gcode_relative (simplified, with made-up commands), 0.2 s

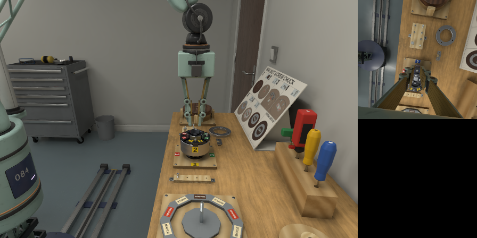R 754 118 123, 1 0 -100, 100 1 1, 20. Camera 730 -645 432, -4 93 -38, 100 5 0

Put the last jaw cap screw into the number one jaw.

G91 G1 X-8.9 Y-27.3 Z8.9 A-0.1 B0.3 C3.9 S24.2
